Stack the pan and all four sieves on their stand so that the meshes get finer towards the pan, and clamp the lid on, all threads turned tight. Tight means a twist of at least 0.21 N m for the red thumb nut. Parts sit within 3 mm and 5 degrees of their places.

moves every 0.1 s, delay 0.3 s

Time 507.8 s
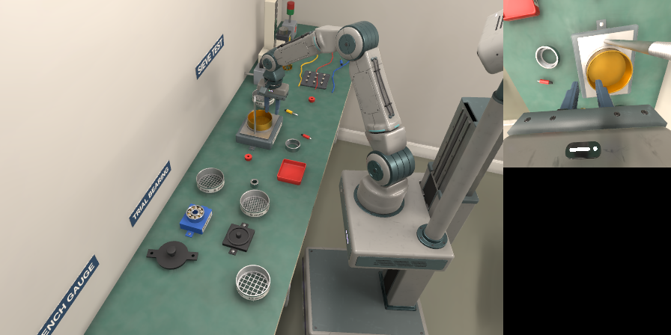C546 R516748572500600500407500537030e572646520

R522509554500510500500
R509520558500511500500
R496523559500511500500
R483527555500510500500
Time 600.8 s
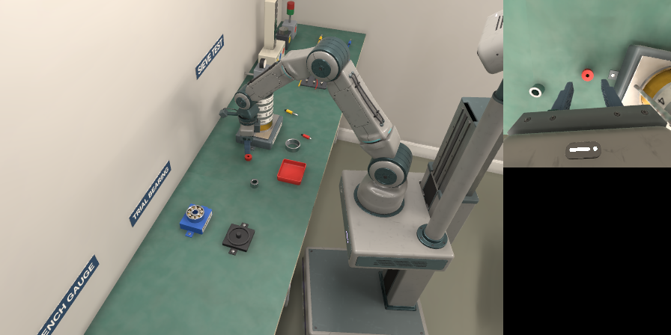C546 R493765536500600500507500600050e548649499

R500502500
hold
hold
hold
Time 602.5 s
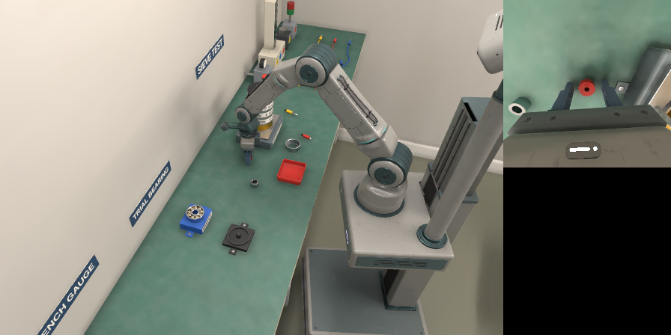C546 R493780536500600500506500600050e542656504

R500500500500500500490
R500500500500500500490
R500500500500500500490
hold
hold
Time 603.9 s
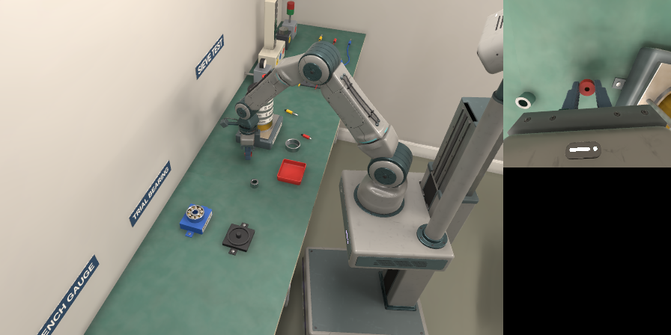C546 R493774536500600500503500600026e544653503

R503449508500457500500
R503451511500454500500
R503451513500454500500
R504452516500454500500
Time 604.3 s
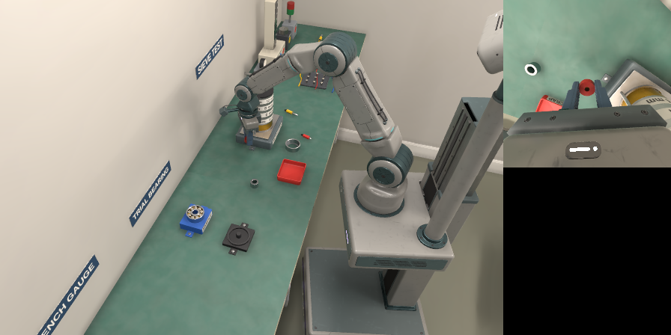C546 R493756538500600500464500593026e555646502

R505453519500453500500
R506455522500453500500
R506457524500454500500
R506462524501454500500
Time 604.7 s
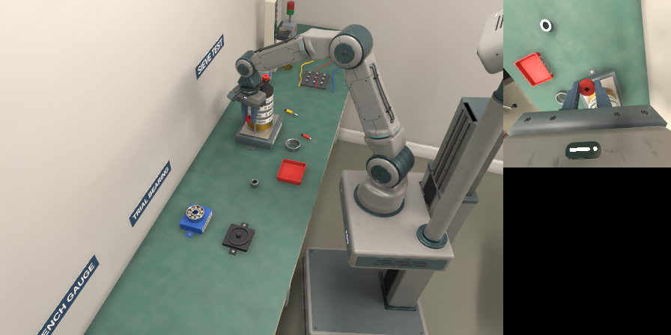C546 R495735543500600500414500551026e564641503

R506467522501454500500
R505475520500459500500
R505484518500466499500
R503496512500475500500
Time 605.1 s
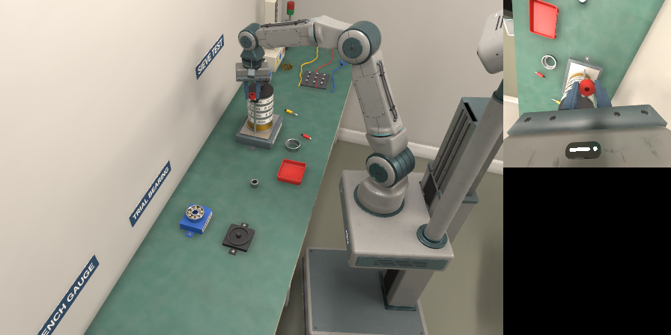C546 R497717553500600500401500487026e570640506

R501504506500482500500
R500505502500490500500
hold
hold
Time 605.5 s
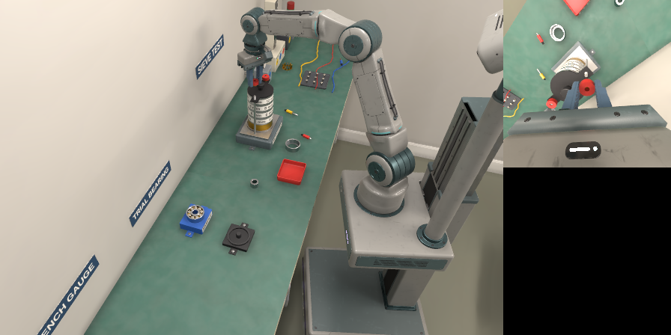C546 R499710560500600500420500440026e571641511

hold
R500501500
R500503501
R500505501
R500506500
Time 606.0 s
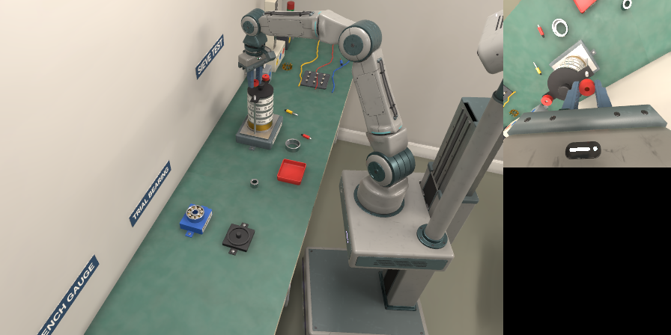C546 R499711560500600500425500434026e571642512

R500506500
R500506500
R500506500
R500506500
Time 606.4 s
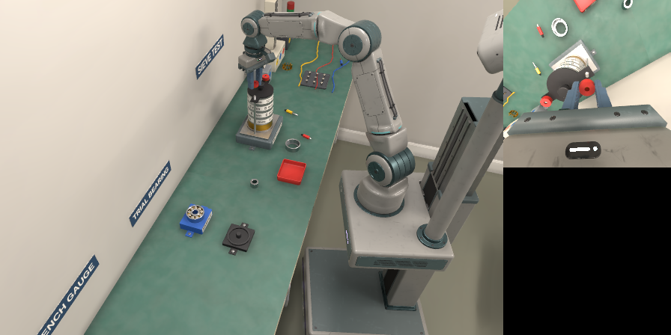C546 R499713560500600500425500434026e571642512

R500505500
R500505500
R500505500
R501506500
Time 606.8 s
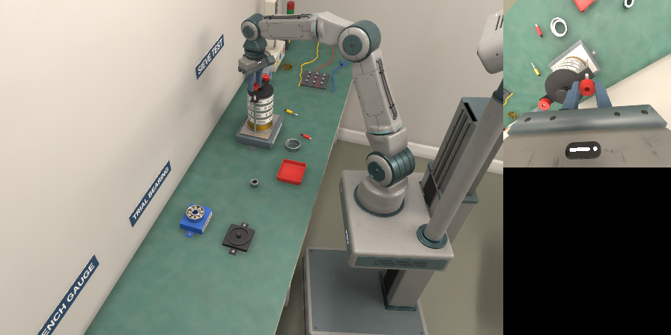C546 R499715560500600500425500434026e571642512

R501506500
R500506500
R499505500
R500505500
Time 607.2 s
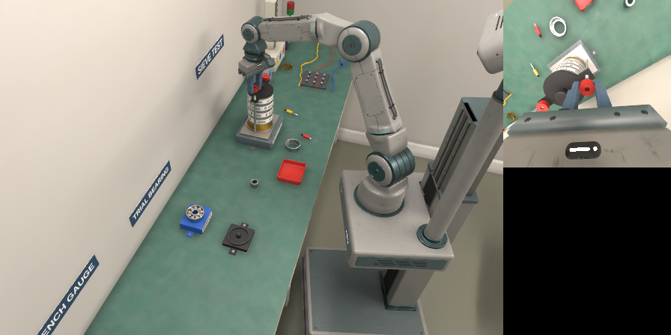C546 R499718560500600500425500434026e571643513

R500506500
R500506500
R500506500
R500506500
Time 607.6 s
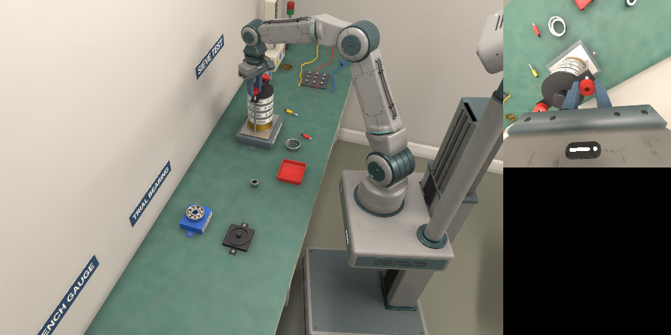C546 R499720561500600500425500434026e570643513

R500506500
R500506500
R500505500
R500506500
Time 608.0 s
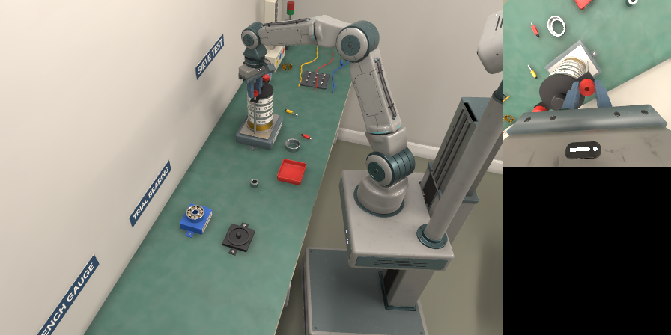C546 R499723560500600500425500434026e570643514

R500505500
R500500500
hold
hold
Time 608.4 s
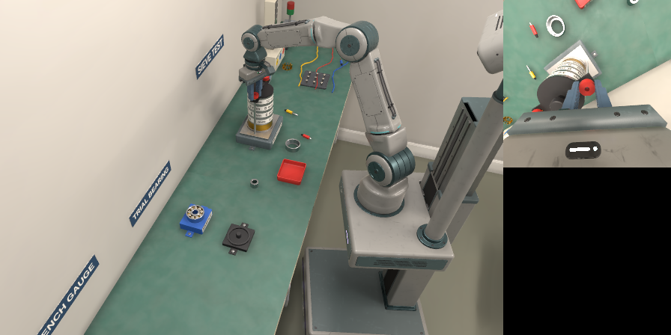C546 R499725560500600500425500434026e570643514

hold
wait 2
R500500500500516500500
R500500501500534500500
R500500501500547500500
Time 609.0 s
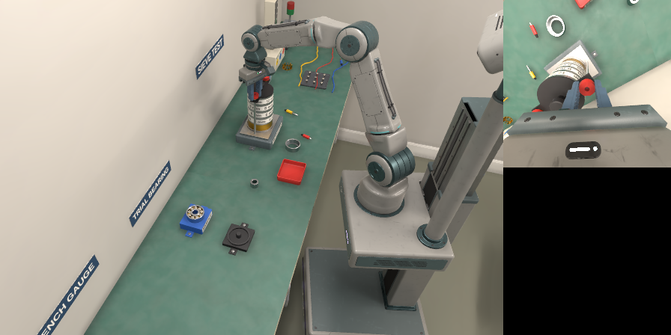C546 R499725560500600500425500434026e570643514

R500500501501553500500
R500500500501557500500
R500500500500558500500
R501500500500558500500
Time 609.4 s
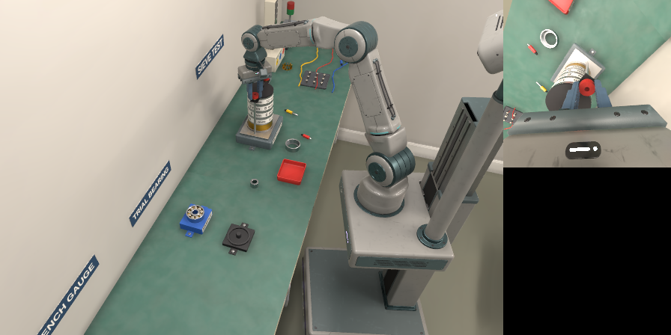C546 R499725560500600500405500469026e568643512

R501500500500558500500
R501500500500558500500
R501500500500558500500
R501500500500558500500
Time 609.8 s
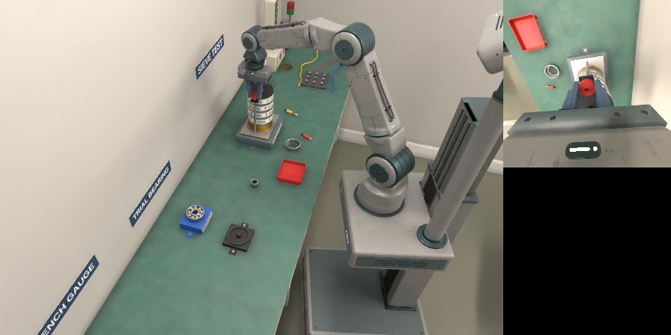C546 R499725560500600500413500549026e565643508

R501500500501558500500
R501500499500558500500
R501500499500558500500
R501501499500558500500
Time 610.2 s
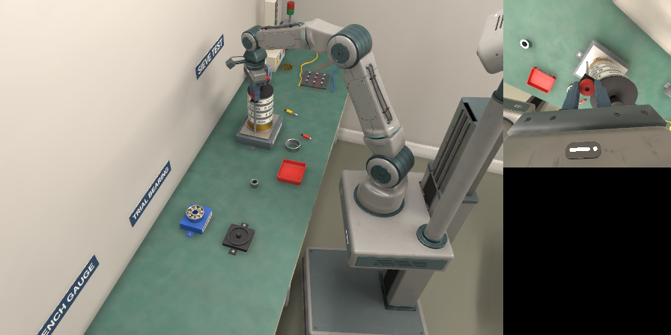C546 R499725560500600500478501598026e563642505

R500501499500558500500
R500501499500558500500
R500501499500558500500
R500501499500558500500
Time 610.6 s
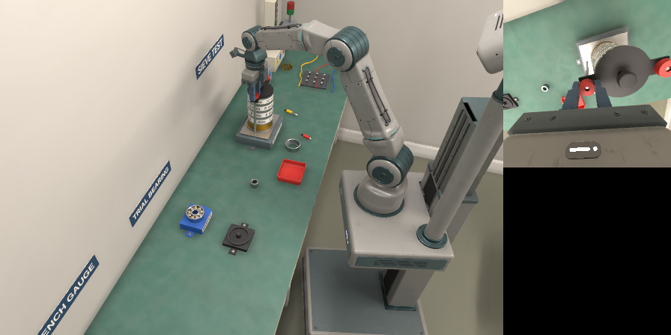C546 R499725560500600499558501582026e560643502

R500501499500558500500
R500501499500558500500
R500501499500558500500
R500501499500558500500
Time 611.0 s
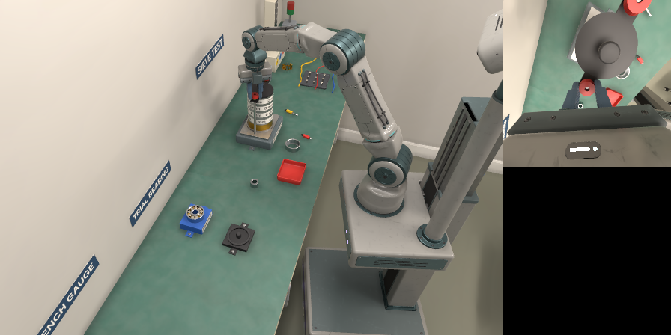C546 R499725560500600500599500512026e557643498

R500501499500558500500
R500501499500557500500
R500501499500557500500
R500501500500558500500
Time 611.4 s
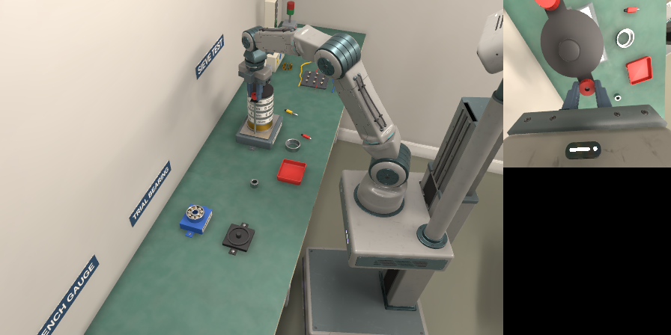C546 R499725560500600500575500434026e553644495

R500501500500558500500
R500501500501558500500
R500501500501556500500
R500501500500544500500
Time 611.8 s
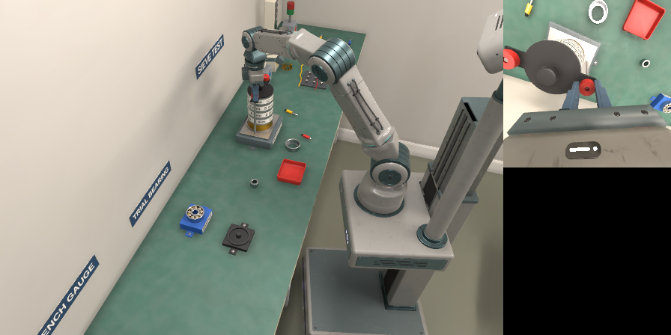C546 R499725561500600500502500400026e549646491

R500501500500530500513
R500501500501515500500
R500501500501505500500
hold
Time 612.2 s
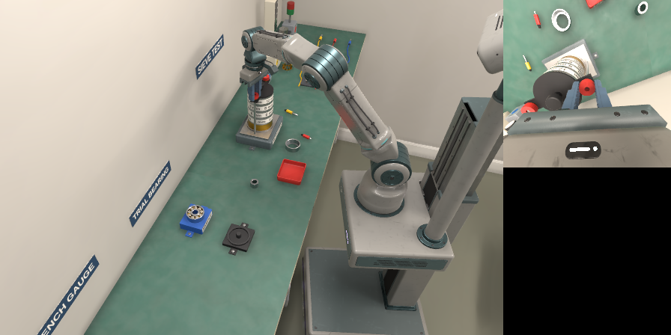C546 R499725561500600500432500426026e544649487

hold
hold
hold
R500500500500484500500
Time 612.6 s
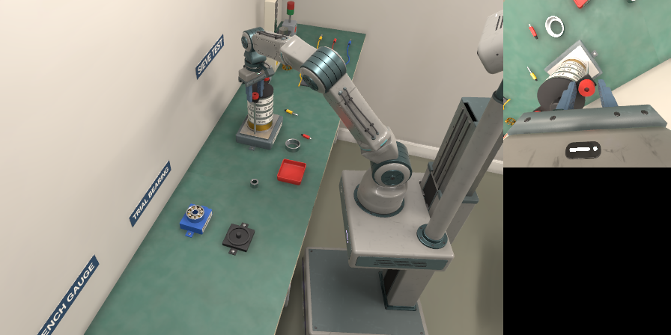C546 R499725561500600501423500436039e543649486

R500500500500466500500
R500499500500452500500
R500499499500445500500
R500500499500442499500
R500500500500441499500
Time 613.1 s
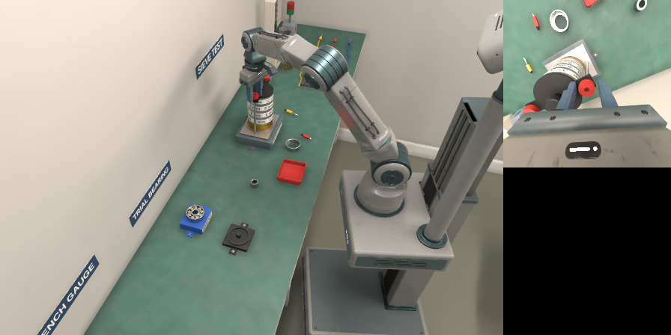C546 R499725561500600501440500420039e545648487

R500500500499441500500
R500499500499441500500
R500499500500441500500
R500500499500441500500
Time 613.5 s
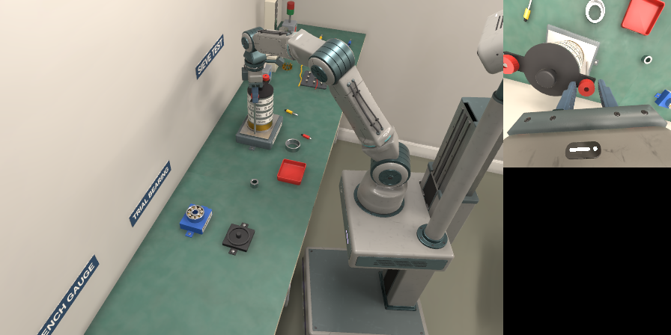C546 R499725560500600501517501401039e550646491

R501500500500442500500
R501500500500442500500
R500500500500441500500
R500500500500441499500
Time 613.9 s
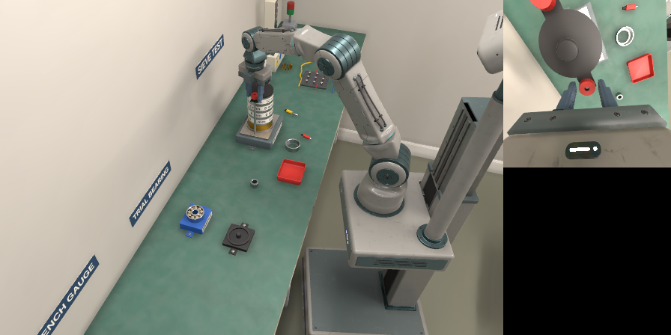C546 R499725560500600500585500448039e554644495

R500500501500441499500
R501500500500441500500
R501500500500441500500
R500499500500441500500
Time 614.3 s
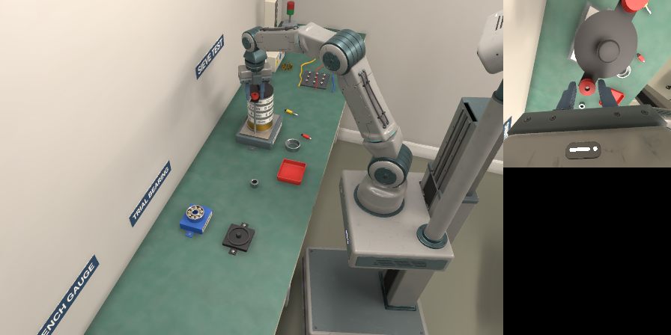C546 R499725560500600500592500539039e558643500

R499500500500442500500
R500500500500442500500
R501500500500441499500
R500500500500441500500
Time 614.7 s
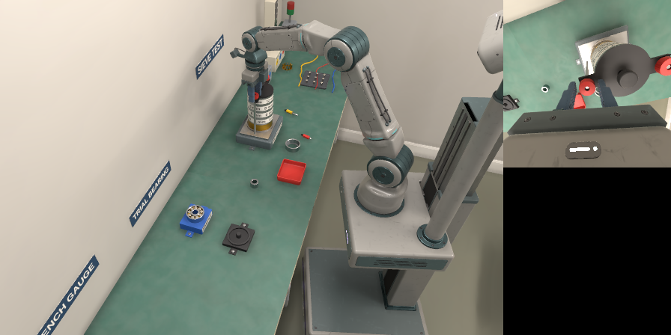C546 R499725560500600500541500591039e561643502

R499500500500441500500
R500500500500441500500
R500500500500441500500
R500500501500441500500
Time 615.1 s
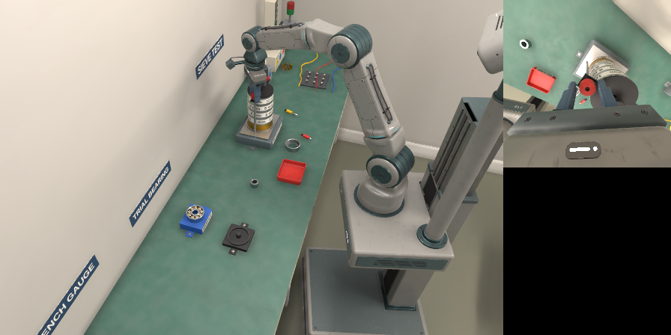C546 R499725560500600500459500591039e563642506

R500500500501441500500
R500500500501441500500
R500499500500441500500
R500499500500444500500
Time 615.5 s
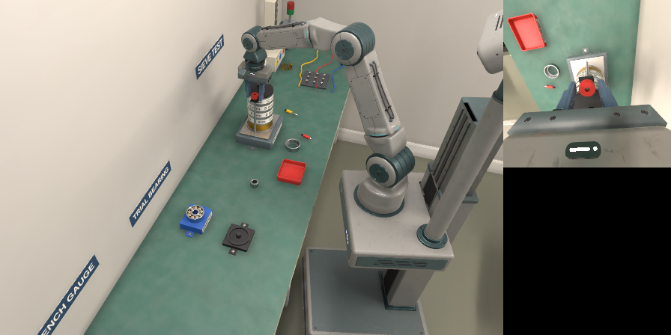C546 R499725560500600500404500529039e566643509

R500500500500456500500
R500500500500470500461
R500500500500484500500
hold
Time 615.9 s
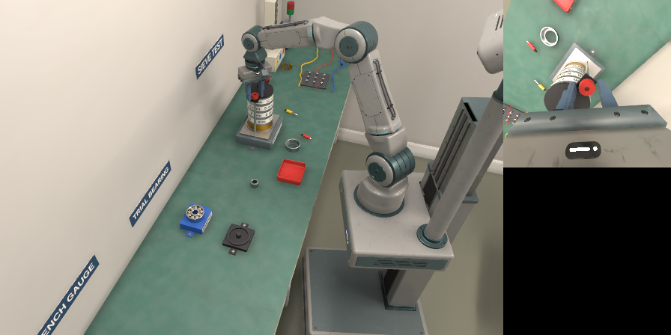C546 R499725560500600500415500448039e569643513

hold
hold
hold
R500500500500517500500
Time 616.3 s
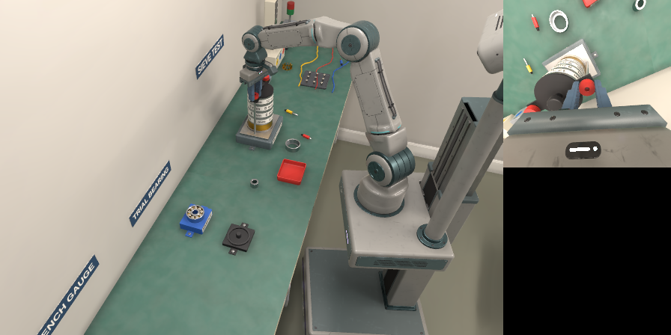C546 R499725560500600500433500426026e570643514

R500501500500535500500
R500501500500548500500
R500501500500555500500
R500501500500558500500
R500501500500559500500
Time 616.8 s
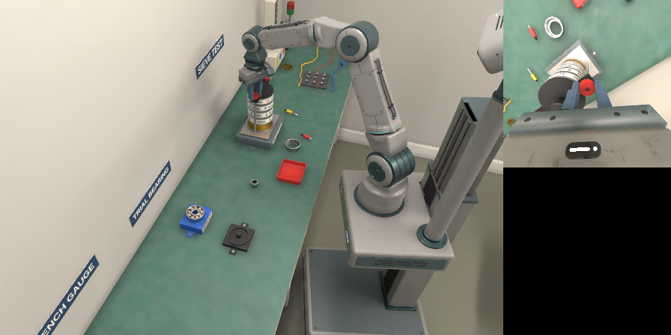C546 R499725560500600500417500444026e569643513

R500501500500559500500
R500501500500559500500
R500501500500560501500
R500501500500560501500
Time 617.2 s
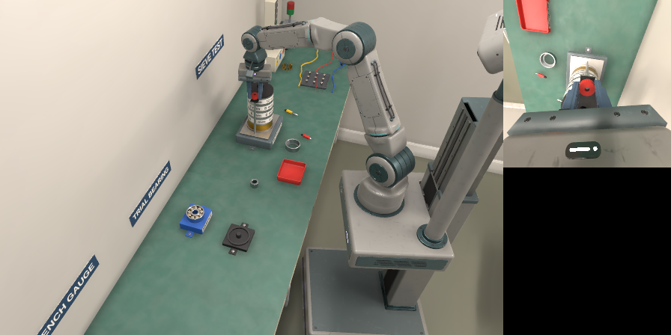C546 R499725560500600500402500521026e566643509

R500501500500559500500
R500501500500559500500
R500501500500559501500
R500501499500559500500
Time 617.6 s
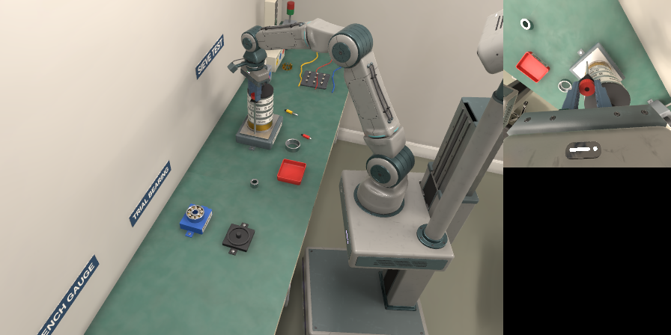C546 R499725560500600500452500588026e563643506

R500501499500559500500
R500501499500559500500
R500501499500559500500
R500501499500559500500
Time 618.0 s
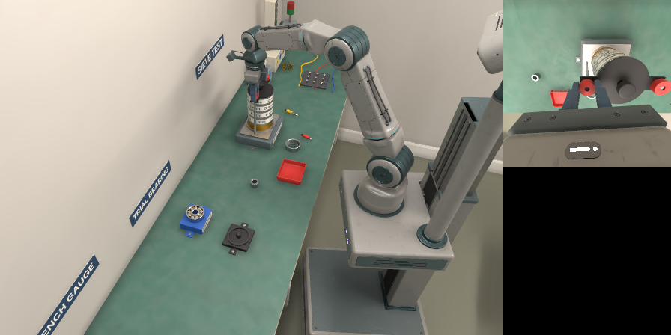C546 R499725560500600500544500590026e560643502

R500501499500559500500
R500501499500559500500
R500501499500559500500
R500501499500559500500
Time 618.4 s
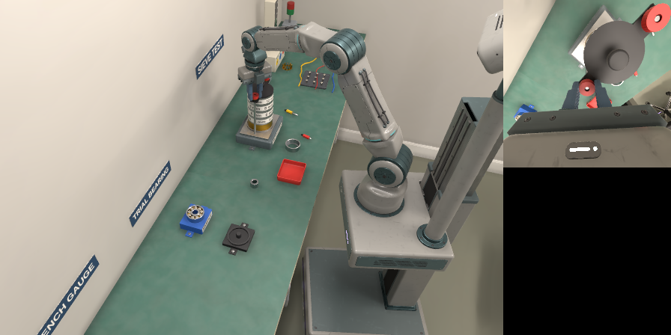C546 R499725560500600500593500536026e557643499

R500501499500559500500
R500501499501559500500
R500501499501559500500
R500501499501560500500
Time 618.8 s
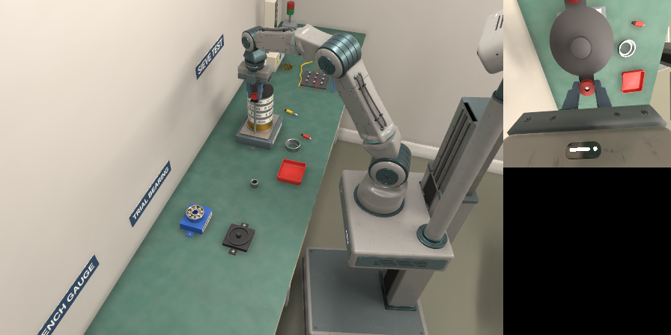C546 R499725561500600499588500453026e554644496

R500501499501560500500
R500501499501559500500
R500502499501559500500
R500502499501557500500
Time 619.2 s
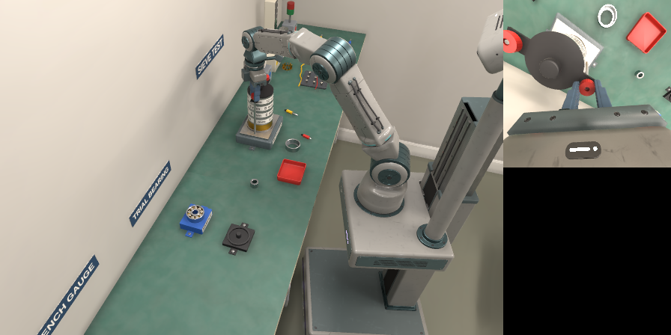C546 R499725561500600499523499403026e550646492

R500501499501545500500
R500501499501530500513e496502496
R500501499500515500500
R500501500
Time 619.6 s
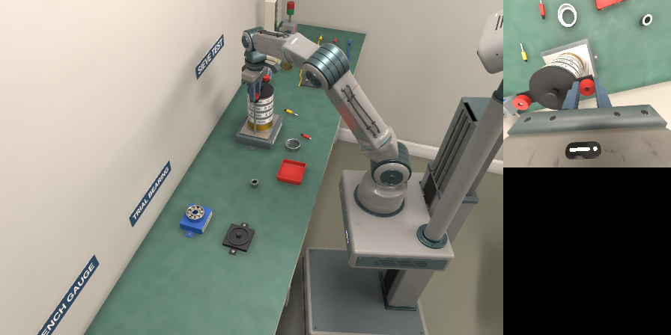C546 R499725561500600500442500418026e545648488

hold
hold
hold
R500500500501484500500
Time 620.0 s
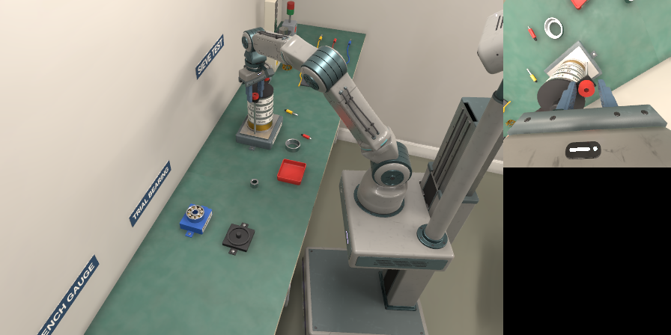C546 R499725560499600500422499438039e544649487

R500500500500466500500
R500500500500452499500
R500499501500445499500
R500500500500442500500
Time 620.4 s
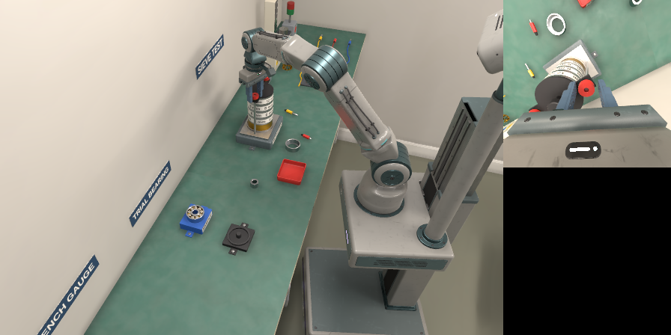C546 R499726560500600501432500427039e544648487

R501499500500441500500
R501500500500441500500
R499500500499441500500
R499500500499441500500
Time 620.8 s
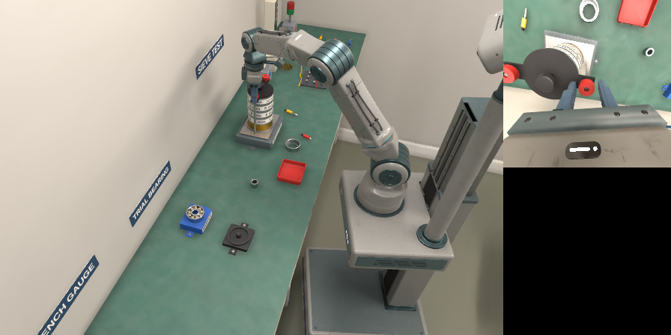C546 R499726560500600500504500400039e549646491

R500500500500441500500
R501500500500441500500
R500499500500441500500
R500499500500441500500
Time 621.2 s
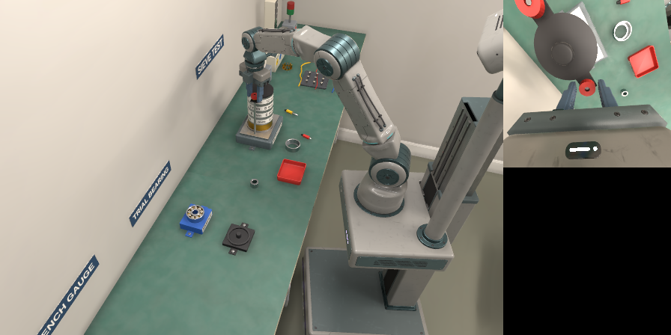C546 R499726560500600500578500438039e553644495

R500500500500441500500
R501500500500441499500
R500500500500441499500
R500500500500441500500
